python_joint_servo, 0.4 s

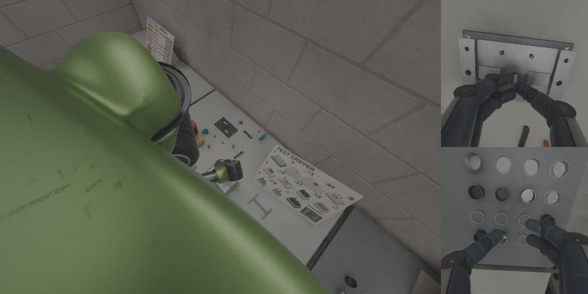R joints 78 18 89 41 -102 103, 250 -690 184, 0 0 -100, -99 -17 0, 30, tips 0 -24 146, 12 23 146, -12 23 146. L joints -25 -32 121 -34 -106 -69, 229 210 80, -4 -4 -100, -2 100 -3, 0, tips 0 9 146, 12 -10 147, -12 -4 145. Torso joints 766. Base. Camera 72 45 930, 29 33 -90, 75 -66 0
right.servo_j([1.365, 0.316, 1.553, 0.712, -1.776, 1.793])
right.gripper.move(0.030)
right.move_thumb(0.000, -0.024, 0.146)
right.move_index(0.012, 0.023, 0.146)
right.move_middle(-0.012, 0.023, 0.146)
left.servo_j([-0.432, -0.560, 2.110, -0.598, -1.854, -1.212])
left.gripper.move(0.000)
left.move_thumb(0.000, 0.009, 0.146)
left.move_index(0.012, -0.010, 0.147)
left.move_middle(-0.012, -0.004, 0.145)
torso.move(0.766)
base.move(0.000, 0.000, 0.000)

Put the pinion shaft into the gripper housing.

right.move_index(0.012, 0.023, 0.147)
right.move_middle(-0.012, 0.023, 0.147)
left.servo_j([-0.442, -0.549, 2.063, -0.597, -1.842, -1.192])
left.move_thumb(0.000, 0.005, 0.144)
left.move_index(0.012, -0.002, 0.144)
